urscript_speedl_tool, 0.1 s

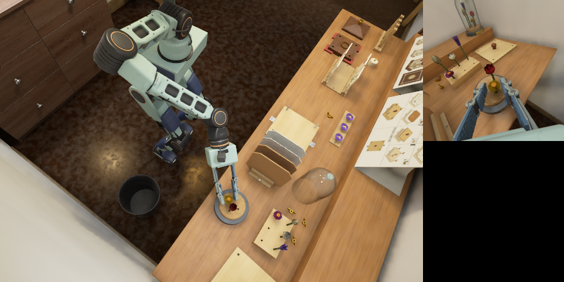R 156 911 215, 23 58 -78, -96 -1 -29, 38. Base. Camera 991, 10 90 42, 99 -11 0

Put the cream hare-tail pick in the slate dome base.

speedl(in_tool([0.057, 0.001, -0.040, 0.00, 0.00, 0.00]), a=5)
rq_move(184)
set_base([0.000, 0.000, 0.00])
